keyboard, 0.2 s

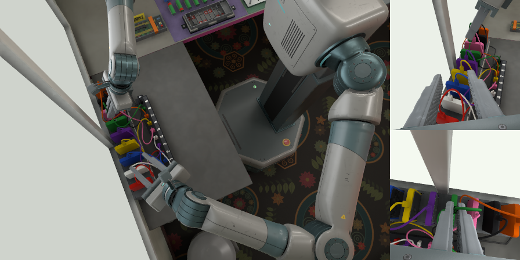R -292 978 361, -38 91 -17, -41 0 91, 7. L -164 899 169, -62 57 54, 65 0 76, 43. Base. Camera 1226, 0 96 29, 100 0 0

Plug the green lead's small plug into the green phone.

R> f8 x7
